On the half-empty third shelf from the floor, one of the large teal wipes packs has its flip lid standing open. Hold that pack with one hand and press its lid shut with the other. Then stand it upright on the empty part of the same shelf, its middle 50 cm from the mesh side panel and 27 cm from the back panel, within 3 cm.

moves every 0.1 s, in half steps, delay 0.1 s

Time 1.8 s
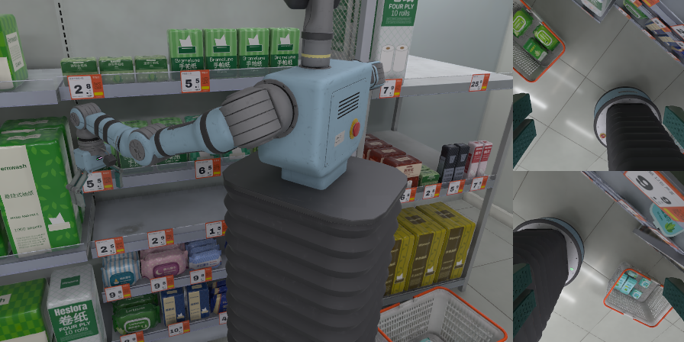C525 R537634563500600500556500583120e595563566 L392634487500600500556500583120e442583453

hold
R500502500 L500502500
R500508500e500508500 L500508500e500508500
R500516500e499512501 L500516500e500518500
R500524500e499522501 L500524500e500528500
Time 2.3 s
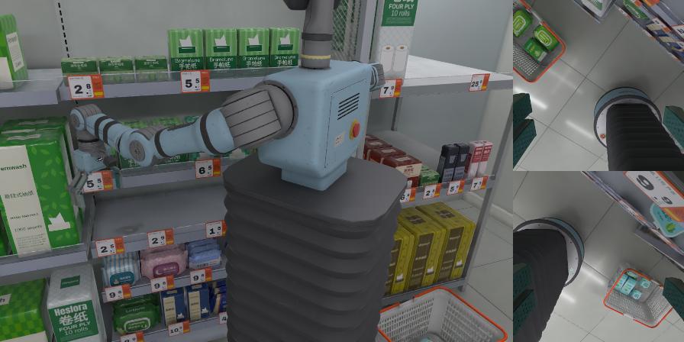C525 R537636563500600500556500583120e595565566 L392636487500600500556500583120e442585453

R500532500e500532500 L500532500e500534500
R500538500e501544499 L500538500e500538500
R499546499e504564493 L500544500e500542500
R499552499e505586488 L500552500e500546500
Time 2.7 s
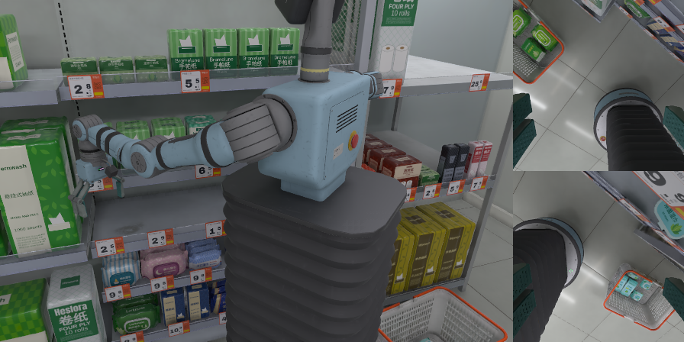C525 R537643563500600500556500583120e595571566 L392644487500600500556500583120e442590453

R500548500e504572493 L500548500e500546500
R500546500e501558496 L500546500e500544500
R500542500e500544500 L500542500e500544500
R500540500e499538501 L500540500e500542500
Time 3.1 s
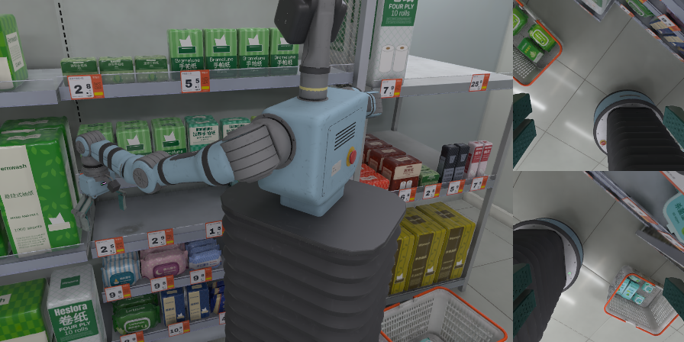C525 R537655563500600500556500583120e596589564 L392655487500600500556500583120e442602453

R500540500e500540500 L500540500e500542500
R500542500e501548499 L500542500e500542500
R500542500e500540500 L500542500e500542500
R501540499e500542500 L500540500e500542500
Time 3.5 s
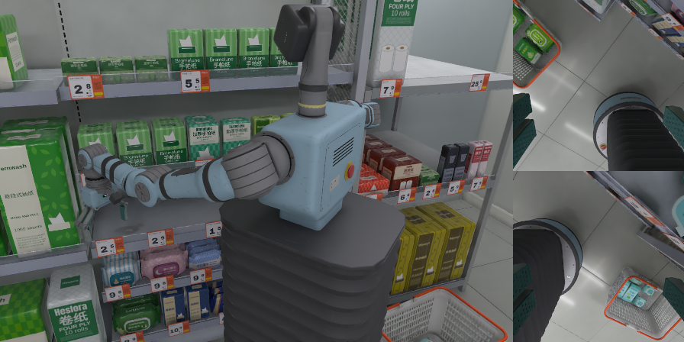C525 R537663563500600500556500583120e596596564 L392664487500600500556500583120e442609453

R500538497e500542500 L500538500e500540500
R499540499e499534501 L501540499e500542500
R500542500e499538501 L500542500e500544500
R500544500e501548499 L499544499e500544500
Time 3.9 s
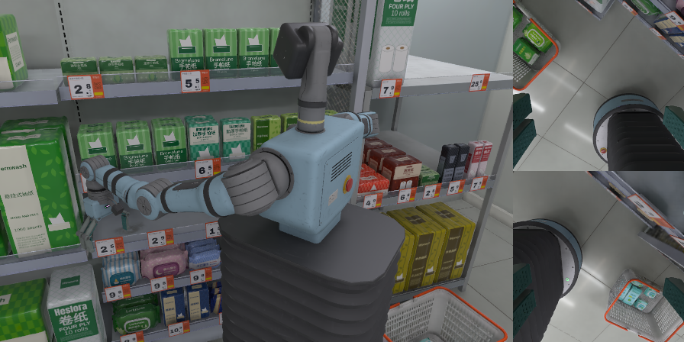C525 R537672563500600500556500583120e596604564 L392672487500600500556500583120e442618453

R500542500e500542500 L500542500e500542500
R500542500e500544500 L500542500e500542500
R500544500e501546499 L500544500e500544500
R500544500e501548499 L500544500e500544500
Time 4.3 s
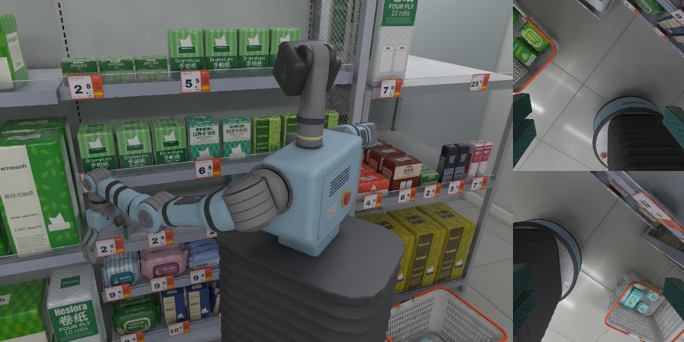C525 R537682563500600500556500583120e596614564 L392682487500600500556500583120e442627453

R500538500e499534501 L500538500e500542500
R500538500e500530503 L500538500e500542500
R500544500e501544499 L501544499e500544500
R500542500e501546499 L501542499e500542500
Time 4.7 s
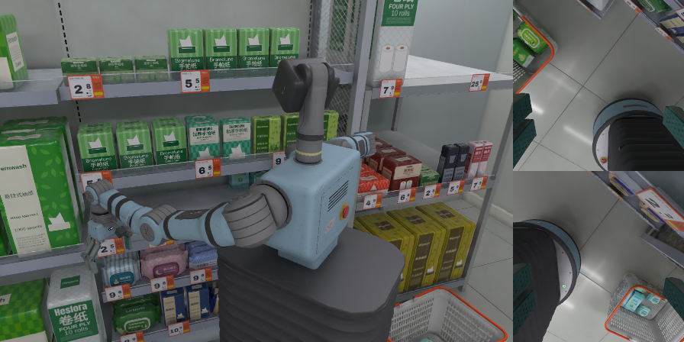C525 R537691563500600500556500583120e596622564 L392691487500600500556500583120e442637453

R500538500e500538500 L500540500e500540500
R501538499e499536501 L500538500e500538500
R500540497e500538500 L500540500e500540500
R499542499e500542500 L500542500e500542500
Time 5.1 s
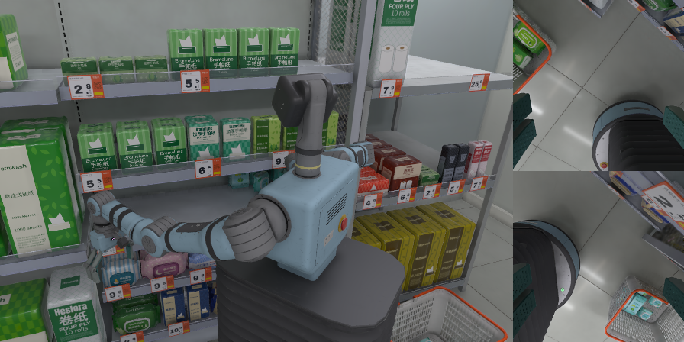C525 R537699563500600500556500583120e596631564 L392699487500600500556500583120e442646453

R500542500e500542500 L500542500e500544500
R500540500e500532503 L500540500e500542500
R500534500e495508509 L500534500e500542500
R500526500e492496512 L499526499e500536500
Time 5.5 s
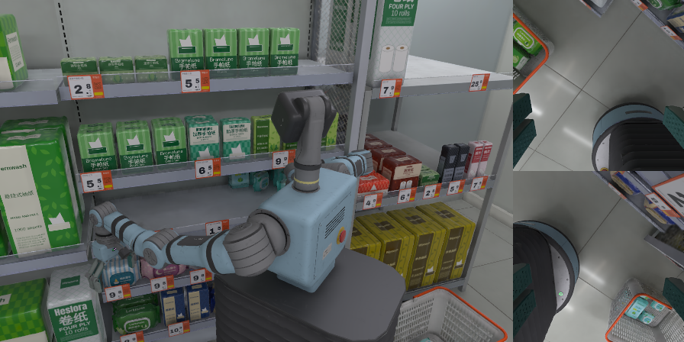C525 R537709563500600500556500583120e596640565 L392709487500600500556500583120e442657453

R500518500e495502506 L500518497e500524500
R500508500e500506500 L500508500
Re501504499
hold
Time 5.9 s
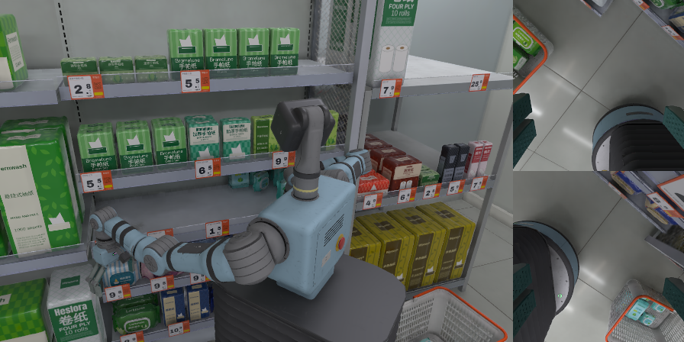C525 R537711563500600500556500583120e595640566 L392711487500600500556500583120e442660453

hold
R499500501501500501500
R491494510507502504500
R480486522515504508500e501516499
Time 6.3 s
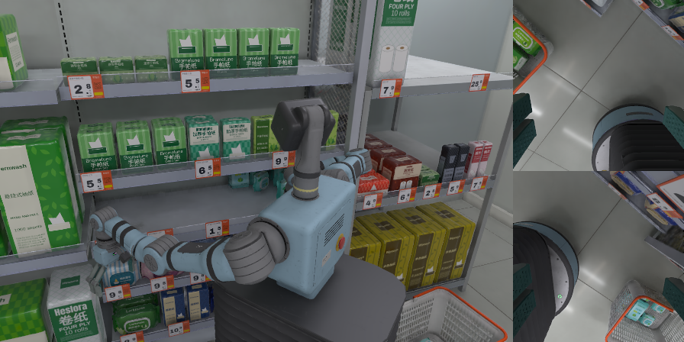C525 R536711564499600502557499582120e595639566 L392711487500600500556500583120e442660453

R469476534525504511500e503528494
R466470544532506515497e500536494
R463466547533506517500e500538492
R463464547535508518496
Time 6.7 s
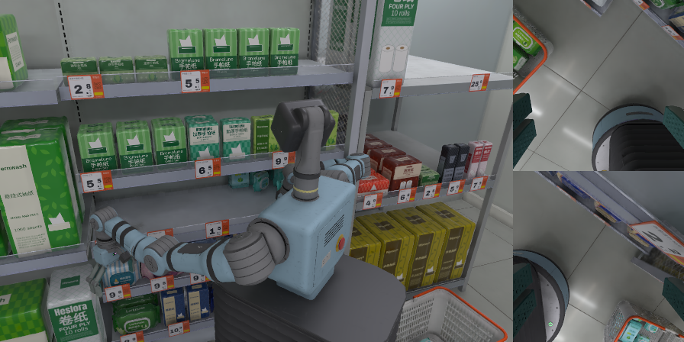C525 R530705571491598520560490579118e595644565 L392711487500600500556500583120e442660453

R466466547535508518500
R469466547535508518500
R473468545534510519500
R476468545535512521497
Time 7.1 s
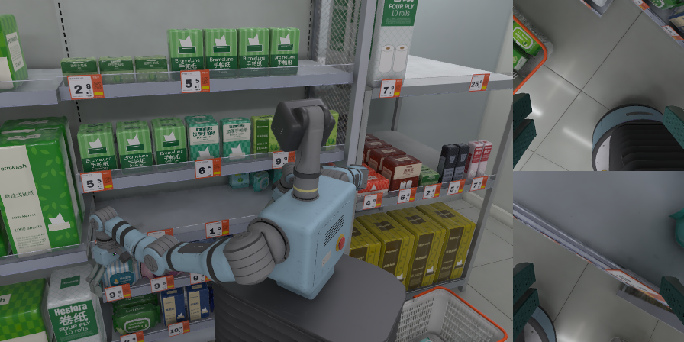C525 R523698581481588543566480572116e593654564 L392711487500600500556500583120e442660453

R480470544535512518500
R483472543535514518500
R488476540533516517500
R495478539533516517496
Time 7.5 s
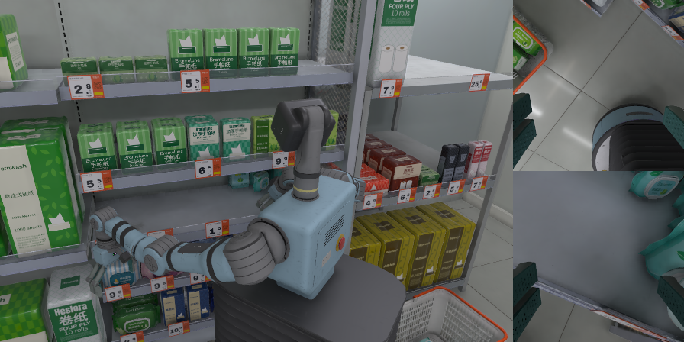C525 R518691592475570567577473557113e590668559 L392711487500600500556500583120e442660453

R501480535533518517500
R505480531532520515500
R509480529532522515500
R513482528531524514497
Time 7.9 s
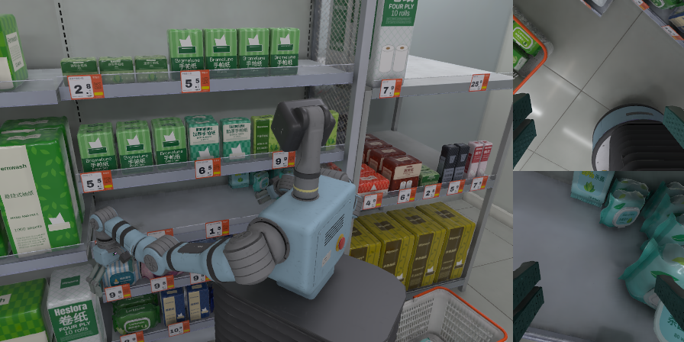C525 R519687599479551583587472540109e587680551 L392711487500600500556500583120e442660453

R517484526531526514500
R518484522529526513500
R521482519528528511500
R522482517525528511497
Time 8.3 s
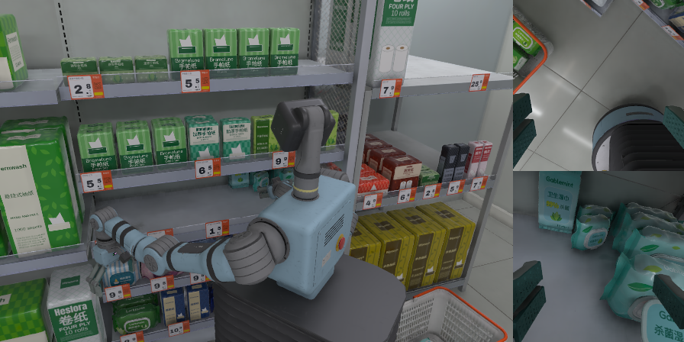C525 R523683604492532594595475517106e580691541 L392711487500600500556500583120e442660453

R524482516525528511500
R525482514525530511500
R523484513523532510500
R522484512522532509496
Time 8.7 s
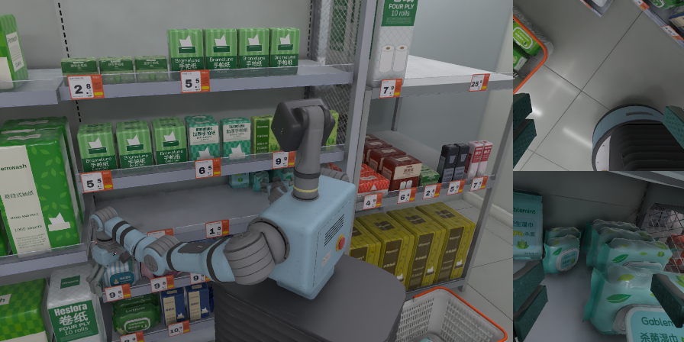C525 R528679607511516598598483492103e572697534 L392711487500600500556500583120e442660453

R520484510520534507500
R520484510519534509500
R519486512517534508500
R516488512515534508500
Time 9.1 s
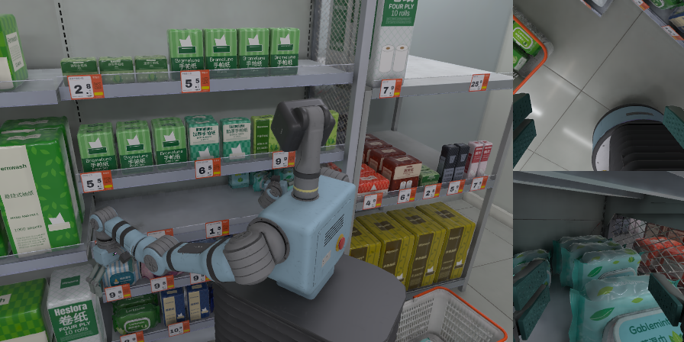C525 R532676610534505594594491467099e561700532 L392711487500600500556500583120e442660453

R515490513513536506500
R514492515510536507496
R512496516507536507500
R511500518506538505500
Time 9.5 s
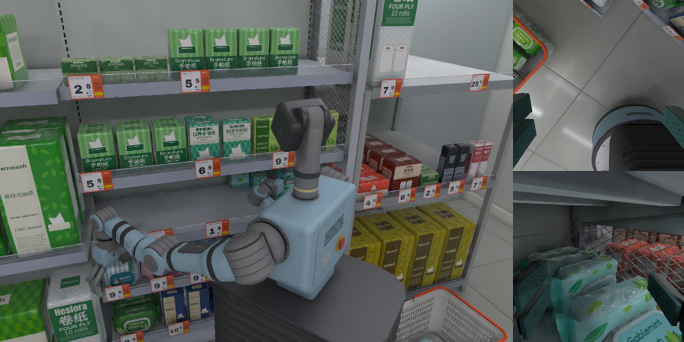C525 R535675613555500584584499445095e552698535 L392712487500600500556500583120e442660453

R508502521503538505500
R505502521500538506500
R504506520497538506500
R501508517495536506500
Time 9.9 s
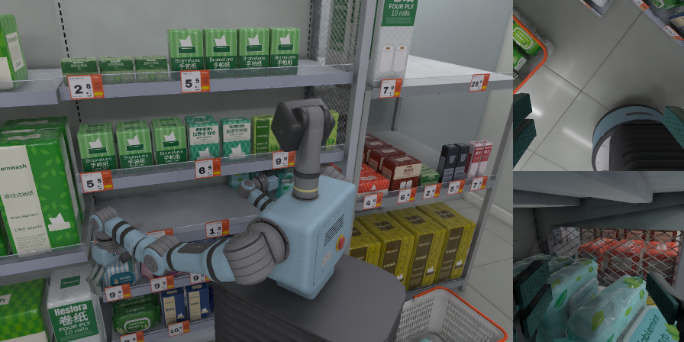C525 R537675618579501561561503421095e536688545 L392712487500600500556500583120e442660453

R501508514493536505500
R503506511492536506500
R503504505493528507500
R501502501495520506500
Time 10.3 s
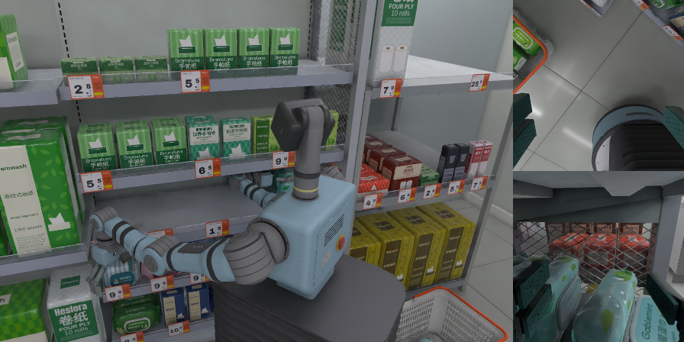C525 R537677620591504541541501409095e527678552 L392712487500600500556500583120e442660453

hold
R500500500499502501500
hold
hold
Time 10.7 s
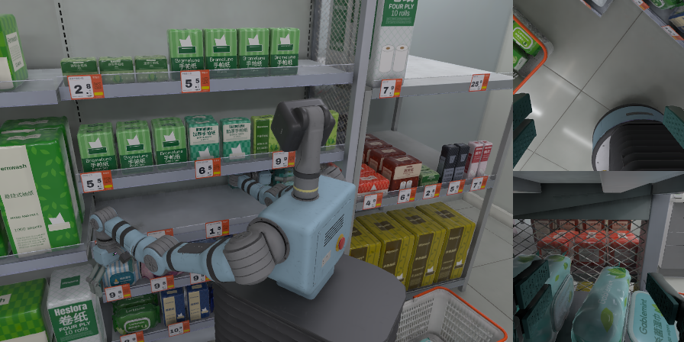C525 R537677620593506535535500406095e523671555 L392712487500600500556500583120e442660453

R513510501499504501500
R527522500500508500497
R534534501500510500500
R534540501500510500494
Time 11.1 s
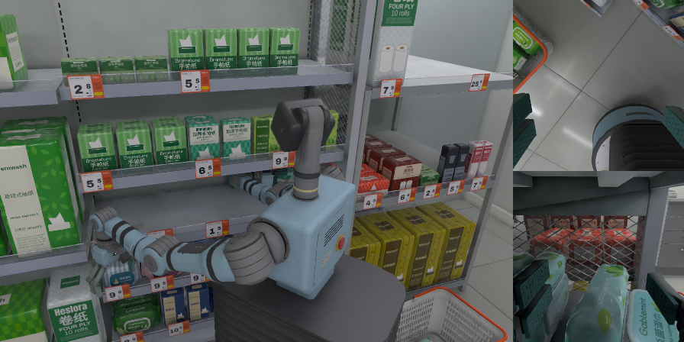C525 R542681621595506530530500405092e524670556 L392712487500600500556500583120e442660453

R527540500
R518536500500502503488
R510526501
R507516501
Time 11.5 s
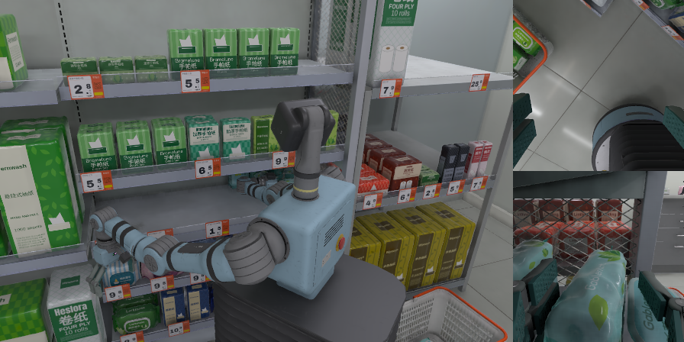C525 R546688621596506528528500404077e525669557 L392712487500600500556500583120e442660453

R503508500
hold
hold
R500498500500500500460
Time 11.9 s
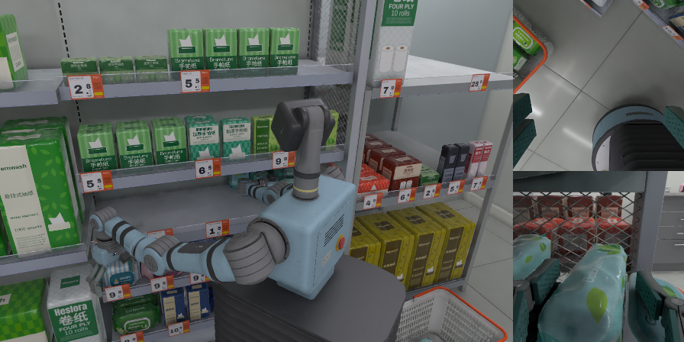C525 R547690621596507528528500404077e525669557 L392712487500600500556500583120e442660453

R500500500500500500460
R500500500500500500460
R500500500500500500460
R500498500500500500490
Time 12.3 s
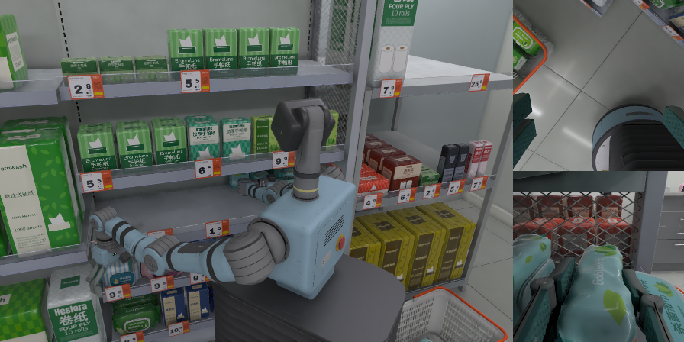C525 R547690621596507528528500404038e525669557 L392712487500600500556500583120e442660453

R500498500500500500490
R500498500500500500490
R500500500500500500490
R500500500500500500490
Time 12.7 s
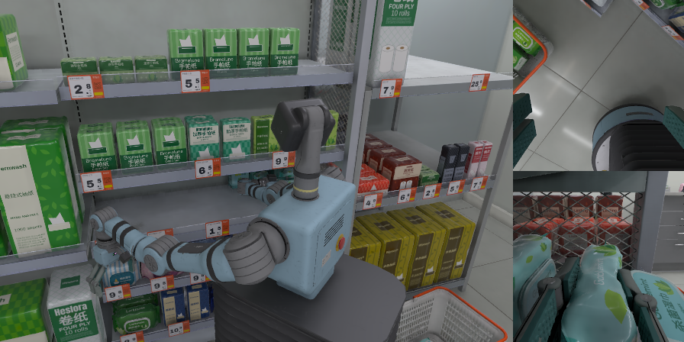C525 R547690621596507528528500404038e525669558 L392712487500600500556500583120e442660453

R500498497500500500490
R500498497500500500490
R501498499499500499490
R500496500499500499490
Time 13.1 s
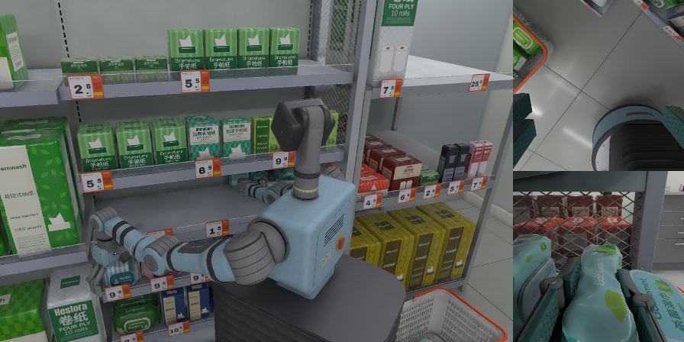C525 R547690621596507528528500404035e525669557 L392712487500600500556500583120e442660453

R499488499
R496476499501500499500
R487460496
R474450493503496494500
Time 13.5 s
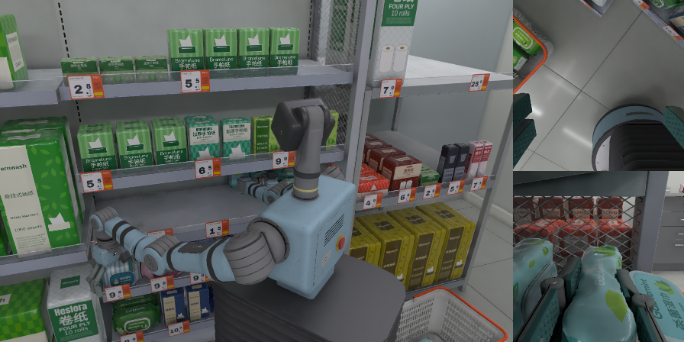C525 R546687621596507528528500404034e526670557 L392712487500600500556500583120e442660453

R448458489500488492500
R426476487499482489500
R426488487498482490500
R447492490498486493500
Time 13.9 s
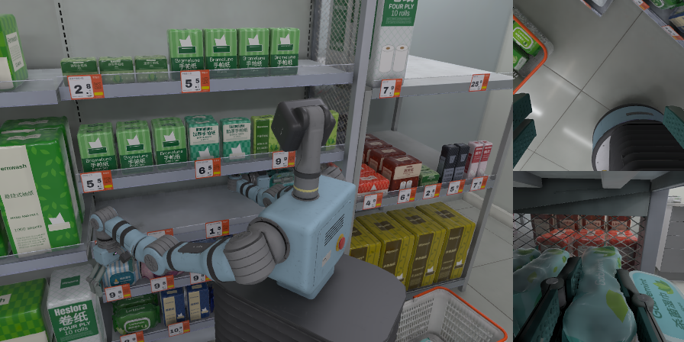C525 R532680618592502538538497408034e519671552 L392712487500600500556500583120e442660453

R473494494500492497500
R491496498501496499500 L501498499
R500498500
hold
